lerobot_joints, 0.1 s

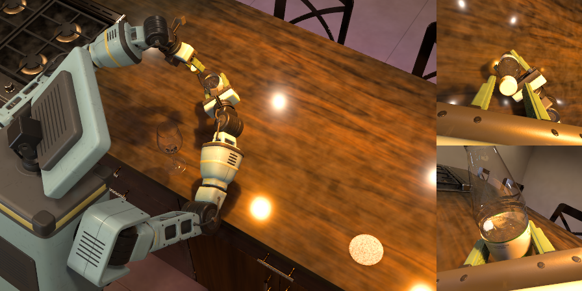R joints 62 13 -26 70 -102 37 -76, 715 -77 1039, 68 72 -14, 69 -55 48, 59. L joints 111 -2 -68 49 -107 81 -135, 657 -49 1163, 37 -30 -88, -12 -96 27, 48. Torso joints 476. Camera -327 -913 2600, 44 36 -82, 56 -83 -6
{"right_j1.pos": 61.8, "right_j2.pos": 13.4, "right_j3.pos": -26.1, "right_j4.pos": 69.9, "right_j5.pos": -101.8, "right_j6.pos": 36.7, "right_j7.pos": -76.3, "right_grip.pos": 54, "left_j1.pos": 111.1, "left_j2.pos": -1.6, "left_j3.pos": -68.0, "left_j4.pos": 48.7, "left_j5.pos": -106.7, "left_j6.pos": 81.2, "left_j7.pos": -135.3, "left_grip.pos": 44, "t1.pos": 476.4}

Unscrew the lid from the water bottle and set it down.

{"right_j1.pos": 61.8, "right_j2.pos": 13.4, "right_j3.pos": -26.1, "right_j4.pos": 70.0, "right_j5.pos": -101.9, "right_j6.pos": 36.7, "right_j7.pos": -76.3, "right_grip.pos": 48, "left_j1.pos": 110.7, "left_j2.pos": -2.0, "left_j3.pos": -68.3, "left_j4.pos": 48.1, "left_j5.pos": -106.9, "left_j6.pos": 80.5, "left_j7.pos": -135.5, "left_grip.pos": 44, "t1.pos": 476.6}
